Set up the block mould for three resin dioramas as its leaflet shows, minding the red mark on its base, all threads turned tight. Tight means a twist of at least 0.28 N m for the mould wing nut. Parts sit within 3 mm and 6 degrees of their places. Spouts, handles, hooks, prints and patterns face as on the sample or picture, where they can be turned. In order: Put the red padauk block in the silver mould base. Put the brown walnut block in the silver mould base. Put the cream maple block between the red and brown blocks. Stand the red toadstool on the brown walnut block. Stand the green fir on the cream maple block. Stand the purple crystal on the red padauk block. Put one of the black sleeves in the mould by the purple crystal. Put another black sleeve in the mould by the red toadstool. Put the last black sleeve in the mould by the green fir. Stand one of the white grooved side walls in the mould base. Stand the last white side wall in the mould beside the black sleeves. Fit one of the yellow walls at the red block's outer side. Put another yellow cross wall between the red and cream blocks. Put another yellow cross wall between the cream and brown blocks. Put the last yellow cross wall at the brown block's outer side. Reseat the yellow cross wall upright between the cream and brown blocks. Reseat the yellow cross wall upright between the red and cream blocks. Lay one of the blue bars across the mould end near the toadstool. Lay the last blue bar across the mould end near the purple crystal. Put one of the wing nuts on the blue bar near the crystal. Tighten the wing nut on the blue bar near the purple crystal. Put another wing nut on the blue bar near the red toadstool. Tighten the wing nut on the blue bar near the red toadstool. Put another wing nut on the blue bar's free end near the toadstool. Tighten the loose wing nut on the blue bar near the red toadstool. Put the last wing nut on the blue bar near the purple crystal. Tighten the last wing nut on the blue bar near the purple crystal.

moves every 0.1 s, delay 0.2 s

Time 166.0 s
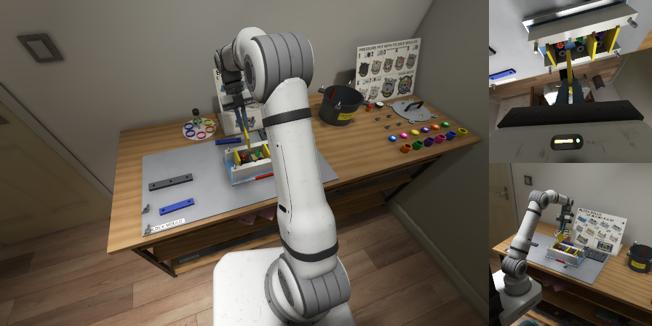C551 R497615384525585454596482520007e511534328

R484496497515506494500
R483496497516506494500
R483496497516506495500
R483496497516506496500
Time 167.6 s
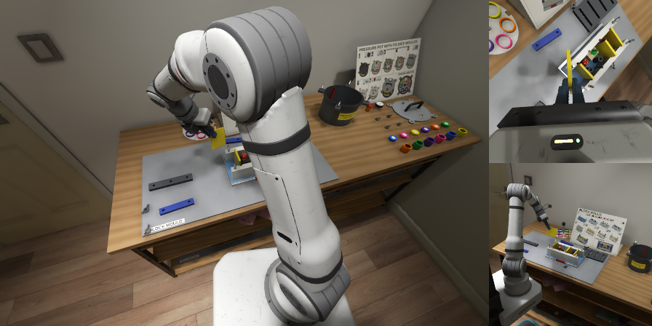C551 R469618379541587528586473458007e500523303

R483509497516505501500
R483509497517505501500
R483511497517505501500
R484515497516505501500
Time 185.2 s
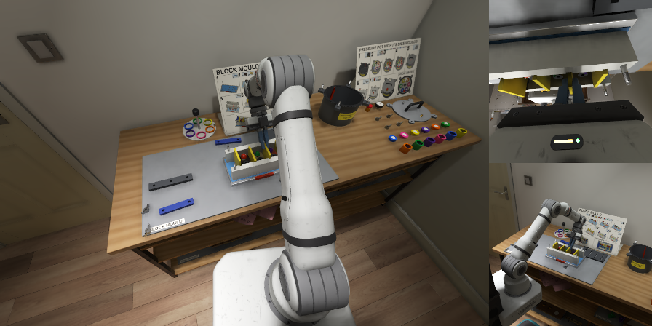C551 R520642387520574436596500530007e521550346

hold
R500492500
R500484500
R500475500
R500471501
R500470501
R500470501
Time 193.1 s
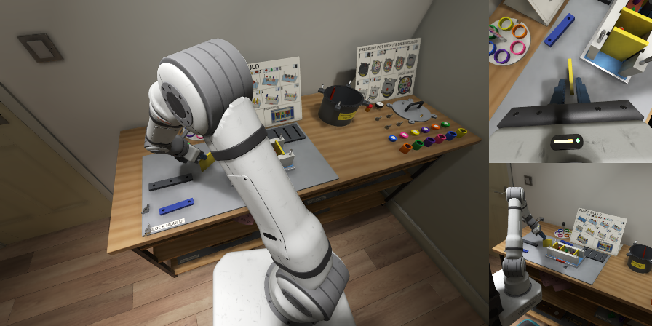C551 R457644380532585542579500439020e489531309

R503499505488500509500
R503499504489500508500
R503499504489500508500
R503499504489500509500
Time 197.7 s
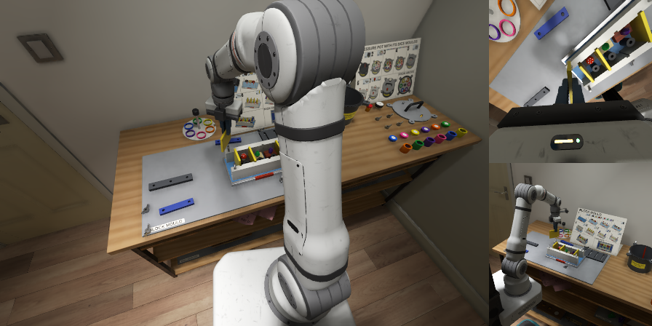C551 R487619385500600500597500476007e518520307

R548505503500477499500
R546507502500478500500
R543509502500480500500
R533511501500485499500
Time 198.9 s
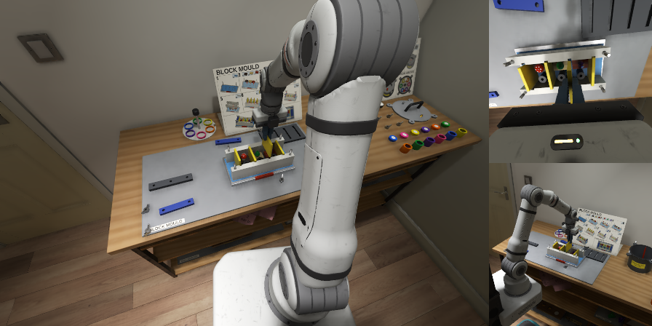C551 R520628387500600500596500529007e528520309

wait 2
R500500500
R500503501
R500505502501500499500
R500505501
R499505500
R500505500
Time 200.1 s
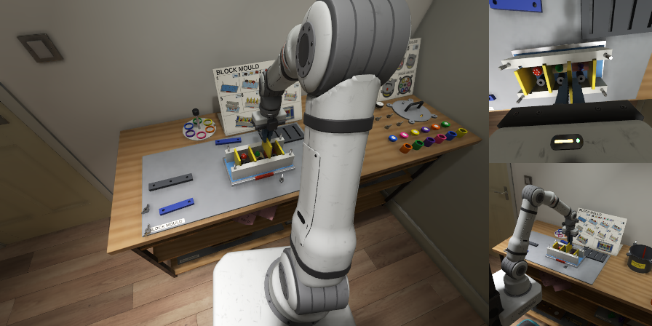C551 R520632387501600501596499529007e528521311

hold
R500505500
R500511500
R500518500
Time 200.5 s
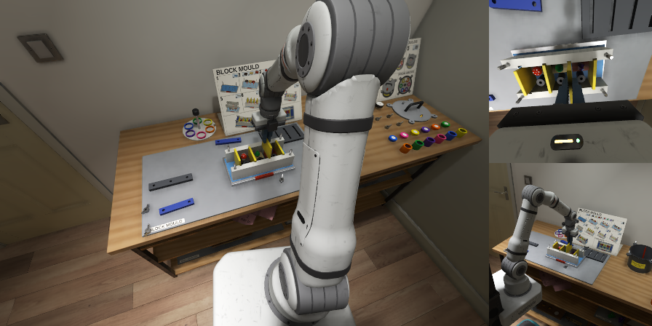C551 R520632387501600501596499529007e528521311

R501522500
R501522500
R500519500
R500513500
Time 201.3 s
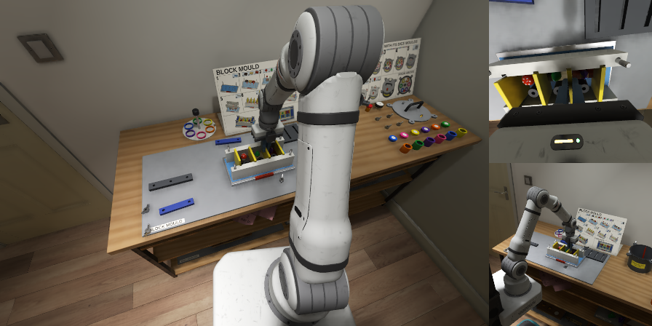C551 R520645387501600501596499529007e527525318

R500500500
hold
hold
hold
R500500500500500500510
R500500500500500500507
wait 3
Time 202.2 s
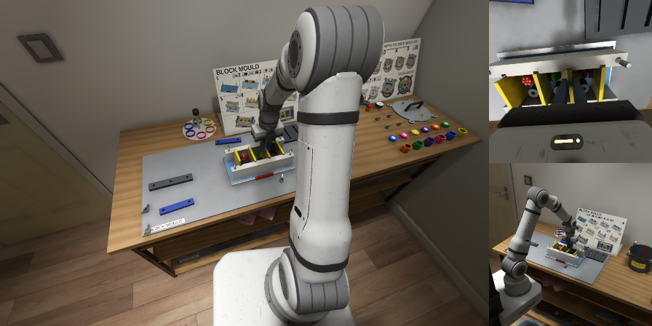C551 R520645387501600500596499529014e527525318

hold
R500492500
R500483500
R498470499498499499500
R494465497495499499500
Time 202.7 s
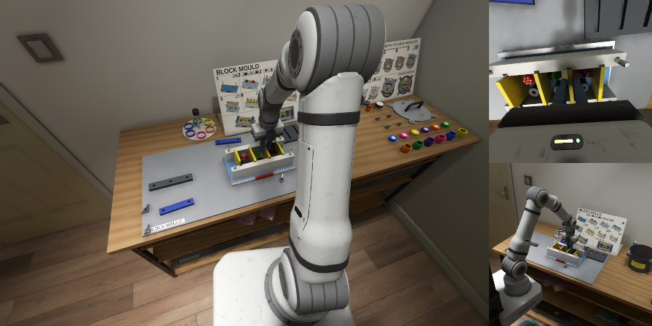C551 R520642387501600501596499529014e527524316

R488475494491500497500
R483490491488500496507
R480500490486500495500
R479501490485500495500
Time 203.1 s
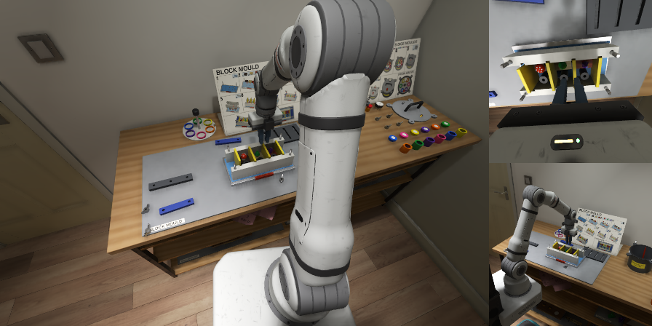C551 R515632385505599489595499530014e525523315

R480501489485500496500
R480500490485499496500
R480500490485500496500
R479500490485500496500
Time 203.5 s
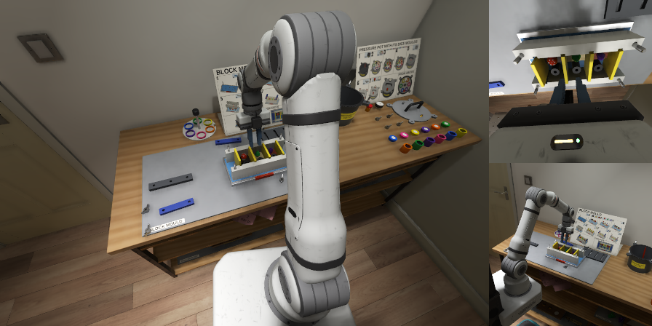C551 R507632381511594468595499531021e519529323

R480500490485500496500
R480500490485500495500
R480500490485499495500
R481501491486499496500
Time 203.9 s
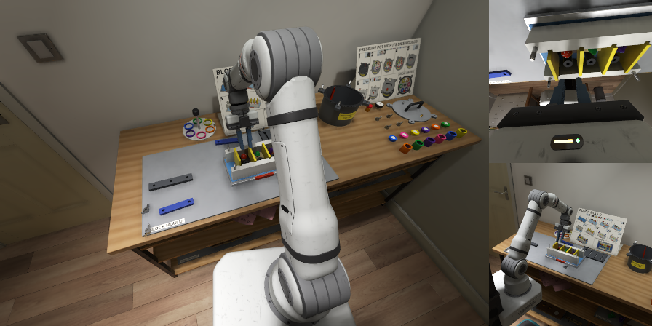C551 R498632377517584449595499531021e512536331

R486506493490500497500
R493511496494501499500
R497509498
R500503500500500500500
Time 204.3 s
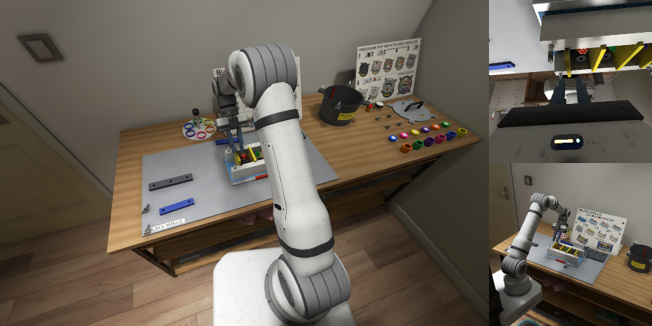C551 R492635374521575437595500531021e507543337

R500500499
hold
R500500500
hold
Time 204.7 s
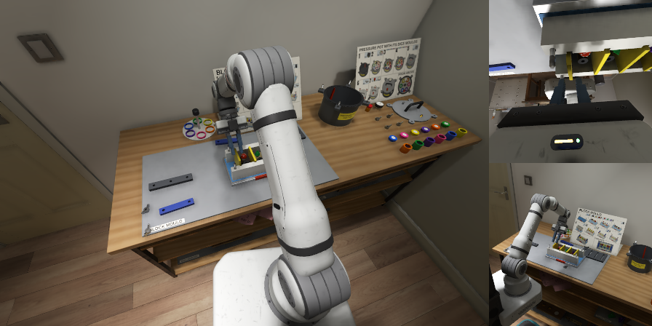C551 R492635374521574437595500531021e507543337

hold
R501503501
R501507501
R501511501
R500513500
R500513500
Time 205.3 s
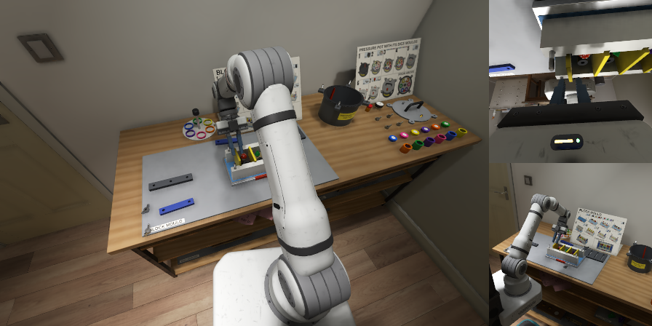C551 R492637374521575437595500531021e507544338

R500511500
R500506500
hold
hold
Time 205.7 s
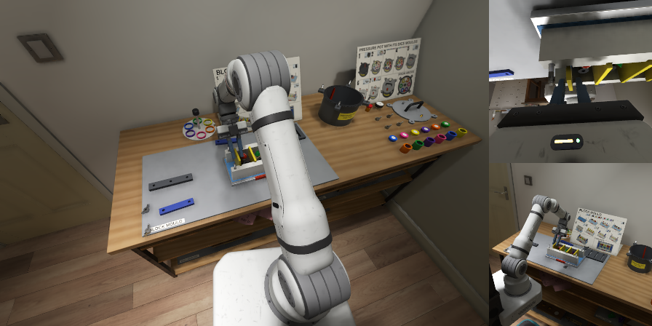C551 R492642374521574437595500531021e506546339

R500500499500500500479
hold
R500500500
hold
hold
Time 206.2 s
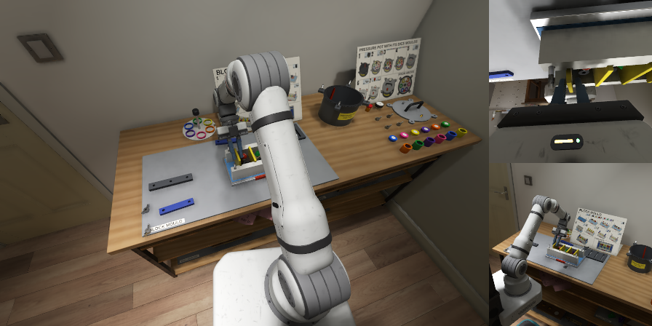C551 R492643374521574437595500531009e506547340

hold
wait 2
R500492500
R500484500
R500476500
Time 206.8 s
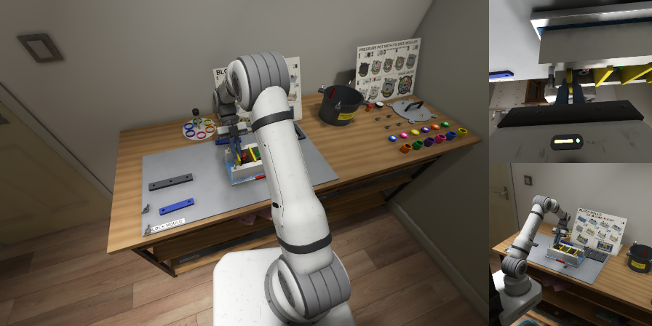C551 R492643374521574437595500531007e507546339

R500472500
R500469500
R500469500
R499469500500501499500
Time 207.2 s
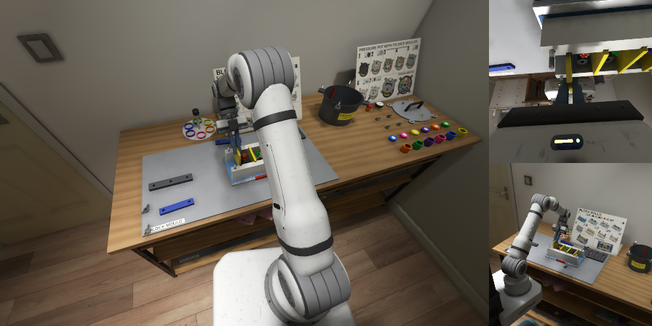C551 R492634374521575437595500531007e508543336

R498470500502501499500
R494477500507502497500
R490486500512504494500
R488494500514505493500
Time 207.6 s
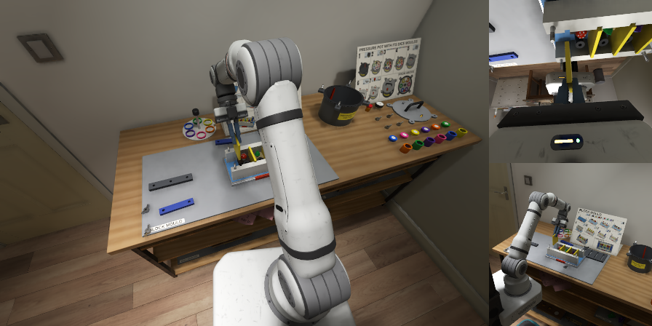C551 R492620374521576438595498530007e509537330

R488497501515505493500
R488499501516505493500
R487499501516506494500
R487498501516506494500
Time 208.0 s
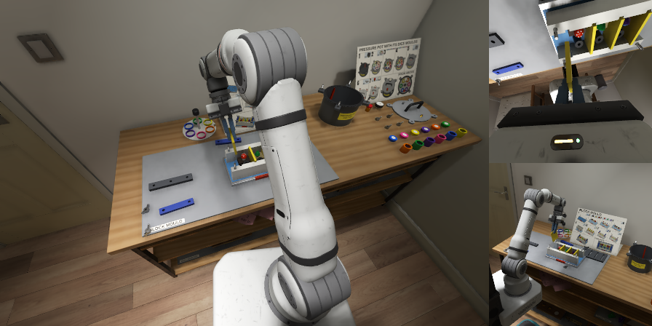C551 R488617375525584451596485523007e507533325

R488498502516506495500
R488498502516506495500
R488498501516506495500
R487497501516506496500
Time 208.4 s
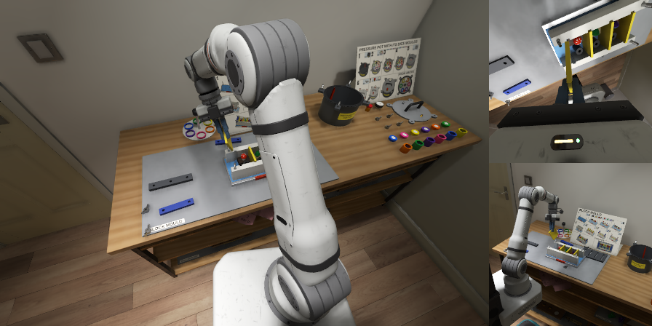C551 R482617375530591472595471507007e505528316

R487497501516506496500
R488499501516506497500
R487503501516506497500
R487507501517506497500
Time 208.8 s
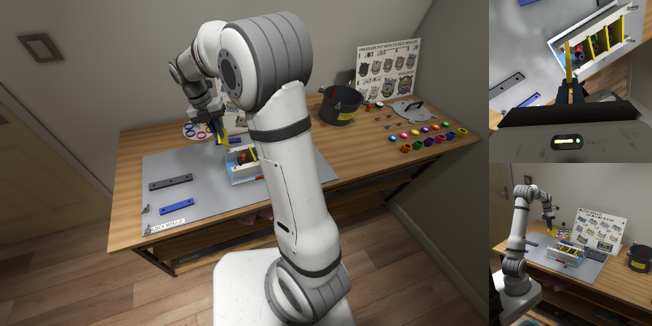C551 R476616376534593491593465491007e503525310

R487511502517506498500
R488514501517506499500
R488515501516506499500
R488515501516506499500
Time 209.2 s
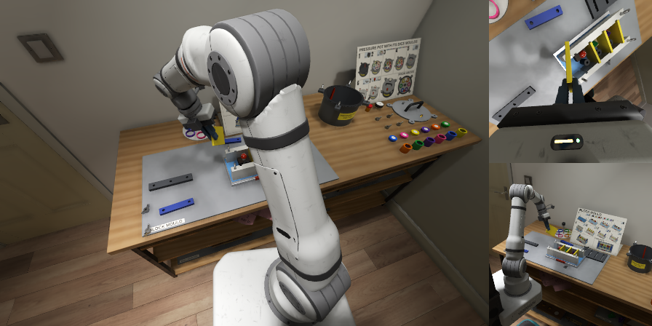C551 R471619377538592510590466474007e501524306

R487515502517506499500
R488515501517506500500
R487515501517506500500
R488515501517506500500
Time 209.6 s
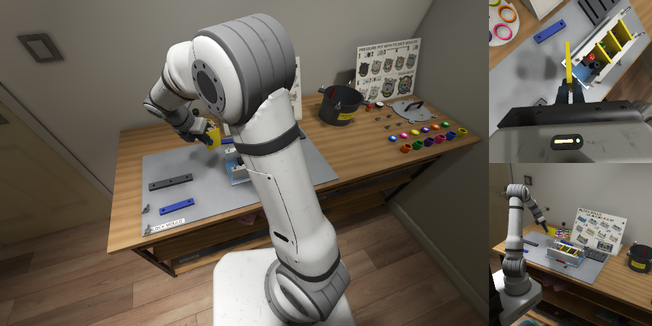C551 R466625377540588526587471461007e497525305

R487515501517505501500
R488515500517505502500
R488516500517505502500
R489524501515504501500
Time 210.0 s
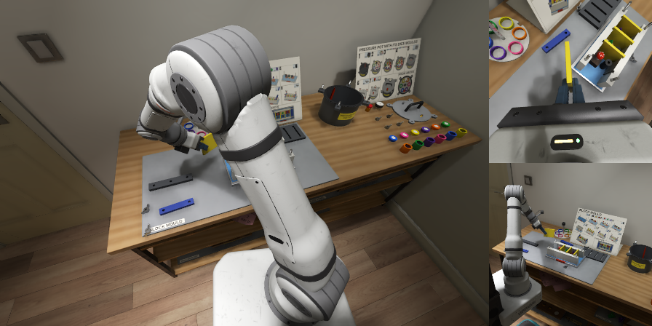C551 R460632378543578546583485447007e489529304

R490532501513503501500
R494537500508502501500
R498537499504501501500
R500531500
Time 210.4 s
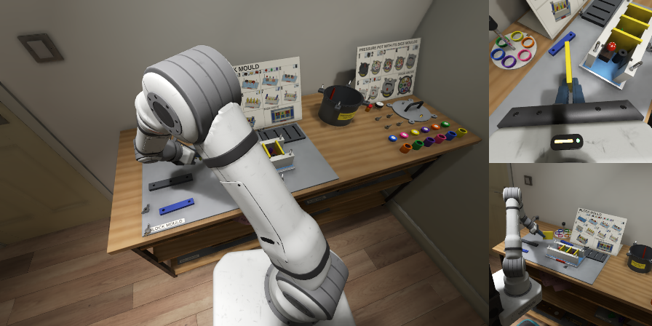C551 R455643378545568558580498440007e479536307

R500523500
R500512500
hold
hold
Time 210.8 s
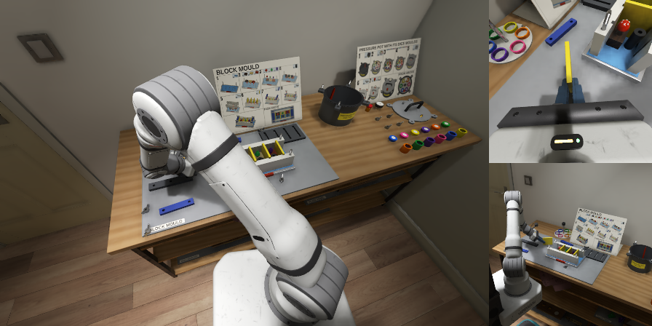C551 R455655378545567559580500440007e474542311

hold
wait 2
R500501500
R500502500
R500504500
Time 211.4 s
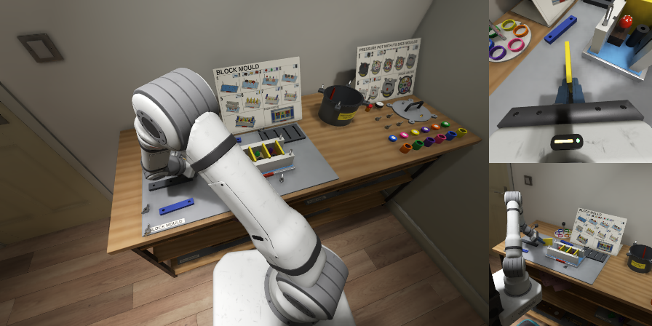C551 R455656378544567559580500440007e474542311

R500504499
R500504499
R500504500
R500500500
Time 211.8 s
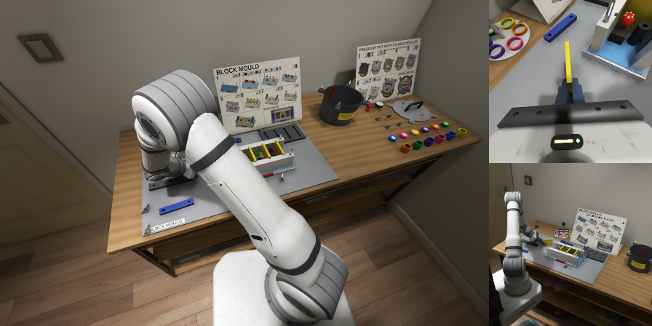C551 R455657378545567560580500440007e473543311

hold
hold
hold
hold
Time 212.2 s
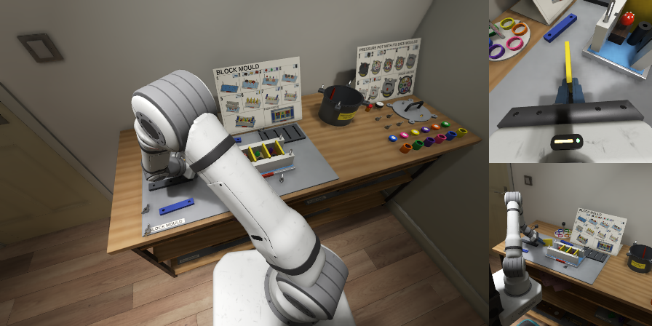C551 R455657378545567560580500440007e473543311

hold
R501500500500500500513
hold
hold
R500500500
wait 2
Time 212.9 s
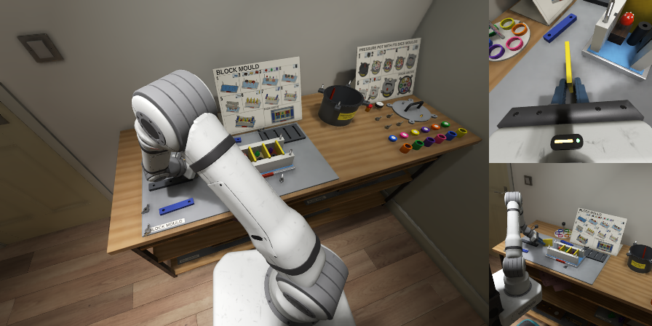C551 R455657378545567560580500440020e473543311

hold
hold
R500493500
R500486500
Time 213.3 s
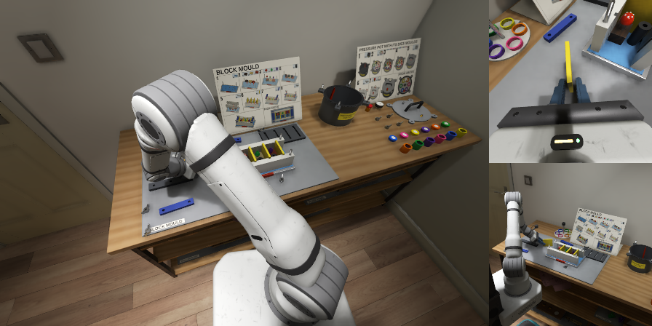C551 R455657378545567560580500440020e473543311

R501481501497500502500
R502481502494500505500
R503486504491500507500
R504493504489501508500
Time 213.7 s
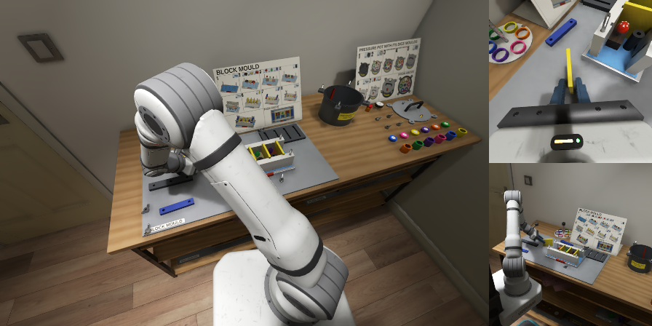C551 R455650379542571557580500440020e478538309

R503497505489501508500
R503497505489500508500
R503496504489500509500
R503496505488500509500
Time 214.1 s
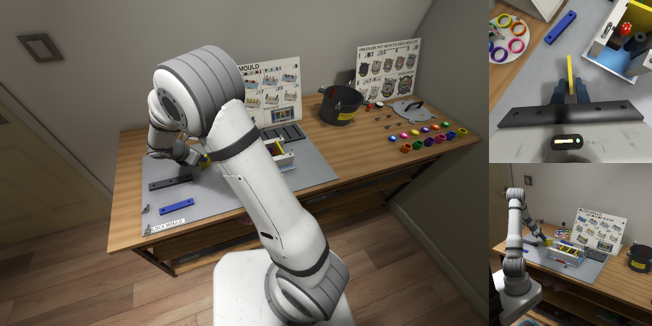C551 R457648381534583544580500440020e485534311

R503496505488500509500
R503496504489500509500
R503496504489500508500
R503496504489500508500
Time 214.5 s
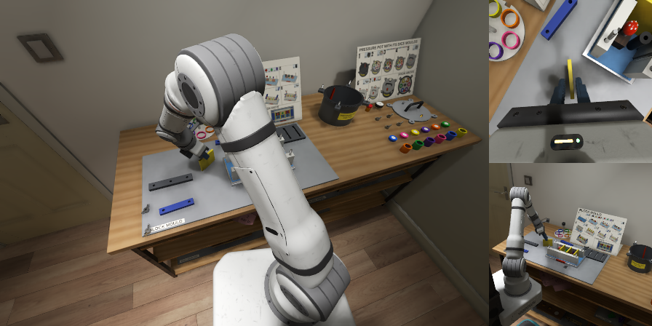C551 R458647382523592531580500440020e491532312

R503496504488500508500
R503495504488500509500
R502495504489500509500
R502496504489501508500
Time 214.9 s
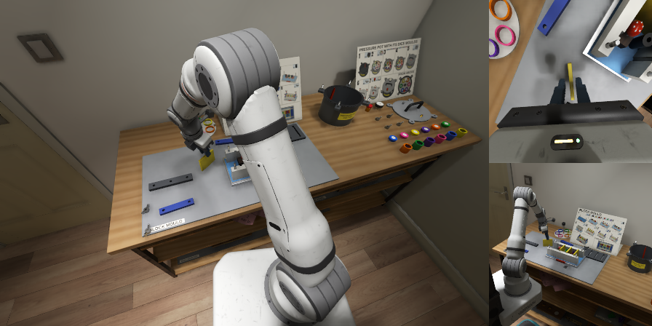C551 R460645384510599513580500440020e497531317

R502496503491500506500
R502497502494500505500
hold
R500499500
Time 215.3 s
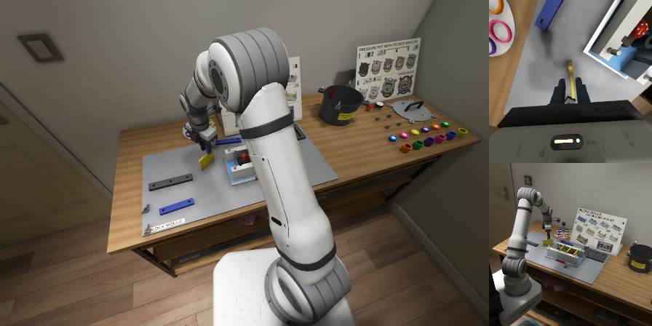C551 R460643385500600501580500440020e500532320

hold
hold
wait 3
R501506499
R502513499500499500500
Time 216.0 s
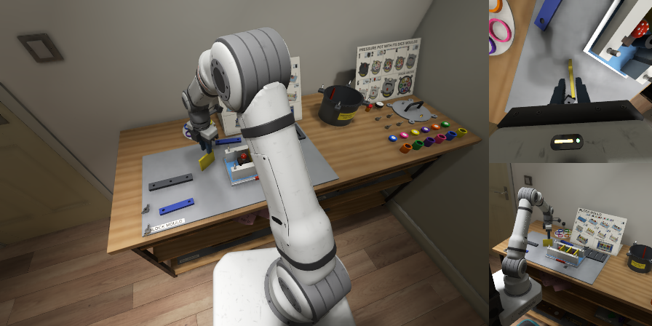C551 R460643385500600500580500440020e500532320

R501517499
R501516499
R500510499
hold
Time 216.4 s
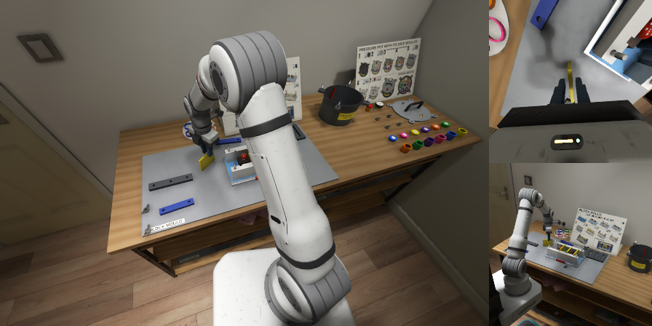C551 R461649385500600500580500440020e499534322

R500500500
R500500500500500500480
hold
hold
hold
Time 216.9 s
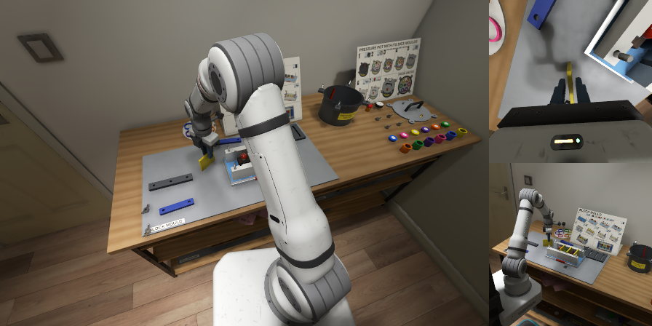C551 R461650385500600500580500440020e499534323

hold
hold
hold
hold
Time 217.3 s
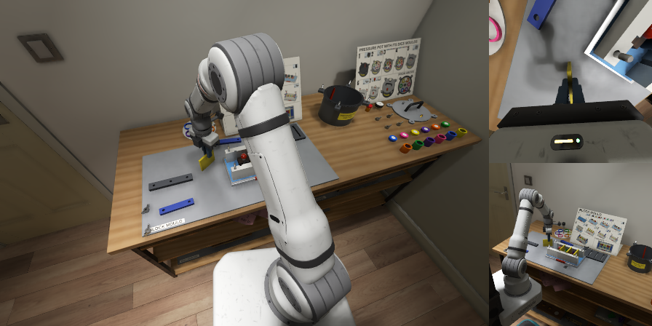C551 R461650385500600500580500440007e499534323

R500492500
R501483500
R503470499500498500500
R507461498500494500500
R515457497500487500500
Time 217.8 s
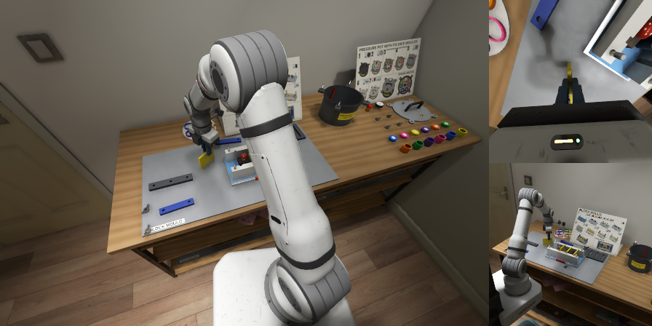C551 R461644385500600500581500441007e501532320

R523458495500480500500
R530460493499473500500
R535462492499469500500
R537463492500467500500
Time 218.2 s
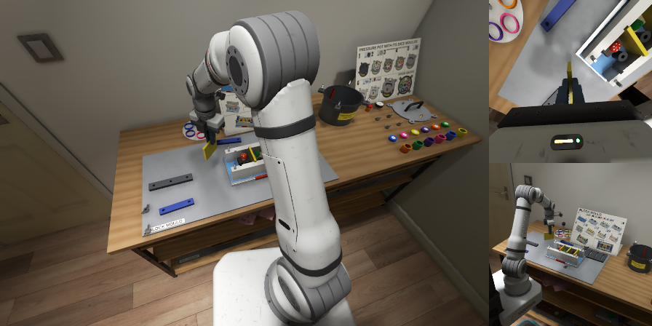C551 R470626383499600500594501465007e509524311

R538466492500467499500
R537478492500467499500
R534495493500470500500
R521518496500481500500
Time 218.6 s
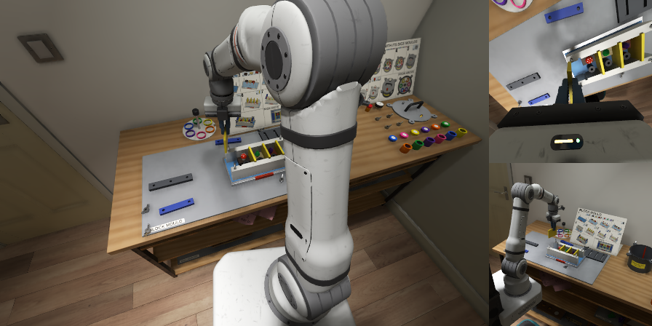C551 R484613380500600500600500506007e516519303

R508534498500492499500
R501535499
R500525500
R500514500
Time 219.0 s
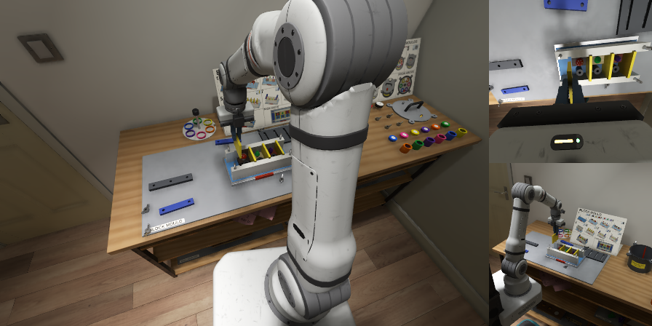C551 R492622378500600500596500530007e520518301

R500509500
R500504500
R500502499
hold
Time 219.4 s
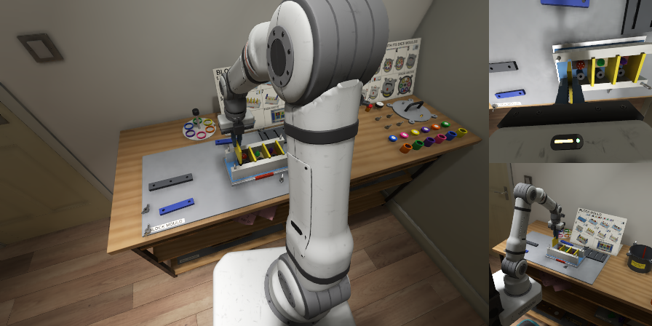C551 R492628378500600500596500529007e518519305

R500500500
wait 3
R500501500
R500503501
R500505502501500500500
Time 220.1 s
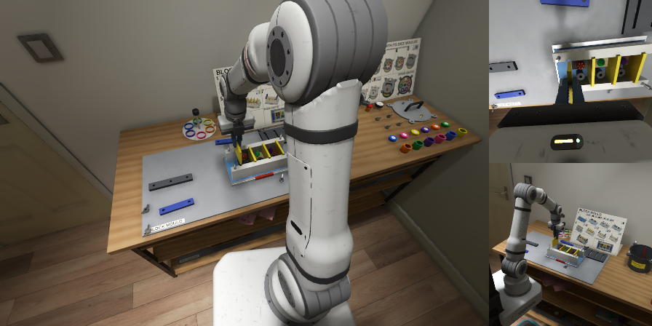C551 R492629378500600500596500529007e518519305

R500505501
R500505500
R500505500
R500505500
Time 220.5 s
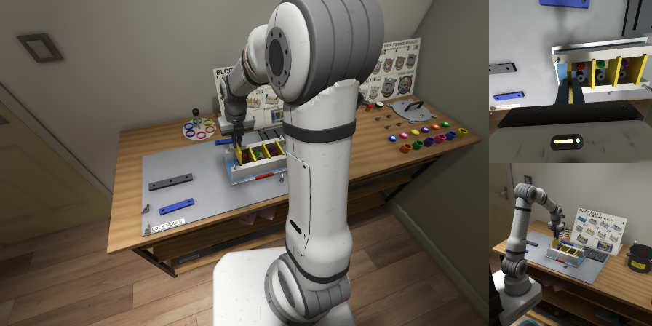C551 R491630379500600501596499529007e518520306

hold
hold
hold
R500505500
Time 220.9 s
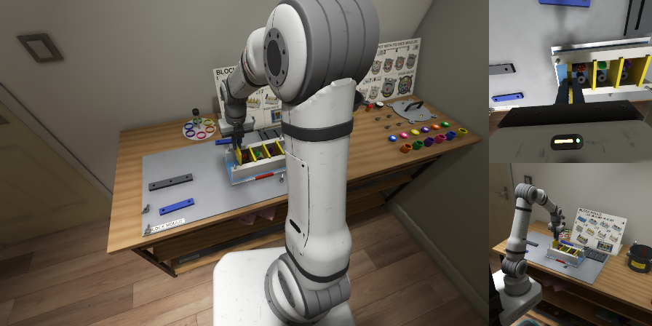C551 R491632379500600501596500529007e518520307

R500511500
R500518500
R500522500
R500522499
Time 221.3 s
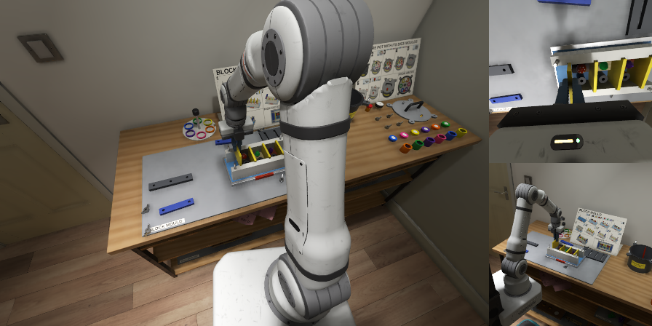C551 R491635379500600501596499529007e517521308

R500519500
R500513499
R500508500
R500504500
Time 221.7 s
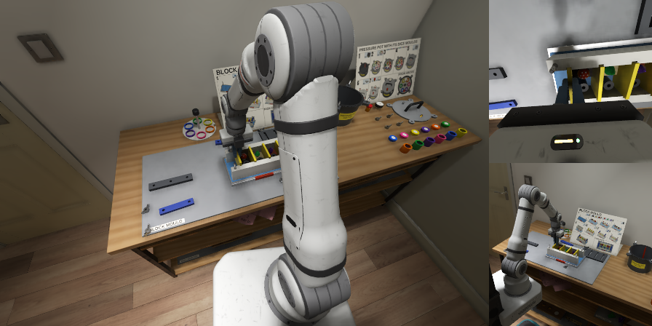C551 R491645379500600501596499529007e515524314

hold
hold
R500500500500500500510
R500500500500500500507
hold
